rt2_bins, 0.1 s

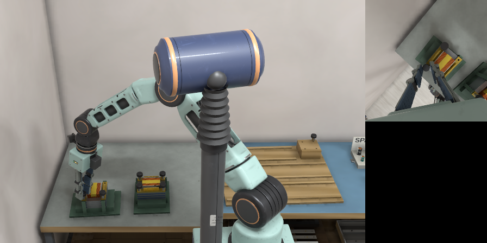R 382 507 98, 7 17 -98, 82 -57 -4, 26. Base. Camera -963 244 1170, 85 -4 -52, -6 -100 -1

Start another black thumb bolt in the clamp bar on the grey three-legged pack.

0 128 128 128 128 128 128 194 128 128 128
